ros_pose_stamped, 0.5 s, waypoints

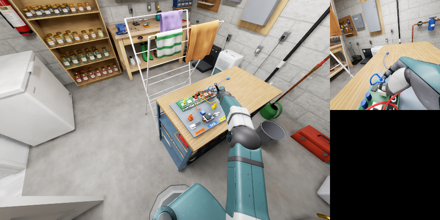R 680 614 70, 5 78 -63, 100 -7 -1, 1, tips 16 36 124, 17 59 125, 7 45 63. Base. Head 58 52. Camera -21 237 684, 33 52 -79, 85 -53 0
pose: {position: {x: 0.6796, y: 0.6141, z: 0.0704}, orientation: {x: -0.660, y: -0.614, z: -0.313, w: 0.298}}
gripper: {position: 0.0008}
thumb: {thumb_x: 0.0156, thumb_y: 0.0357, thumb_z: 0.1238}
index: {index_x: 0.0167, index_y: 0.0585, index_z: 0.1250}
middle: {middle_x: 0.0066, middle_y: 0.0446, middle_z: 0.0632}
base: {forward: 0.0000, left: 0.0000, turn_left: 0.000}
head: {pan: 1.013, tilt: 0.908}

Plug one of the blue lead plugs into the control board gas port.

pose: {position: {x: 0.6779, y: 0.6151, z: 0.0648}, orientation: {x: -0.661, y: -0.614, z: -0.312, w: 0.298}}
gripper: {position: 0.0001}
thumb: {thumb_x: 0.0196, thumb_y: 0.0708, thumb_z: 0.1057}
index: {index_x: 0.0231, index_y: 0.0251, index_z: 0.1058}
middle: {middle_x: 0.0066, middle_y: 0.0450, middle_z: 0.0625}
head: {pan: 1.010, tilt: 0.907}
